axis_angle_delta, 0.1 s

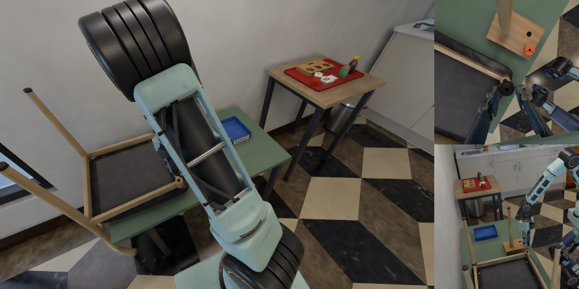R 470 73 182, -1 0 -100, -69 -73 1, 35. Base. Camera -7 102 795, 63 -28 -72, -41 -91 0

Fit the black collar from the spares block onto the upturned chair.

position: 0.1 0.6 -0.8; rotation: 0.72 -0.27 0.64 0.6; gripper: 3.0
base: 0.0 0.0 0.0
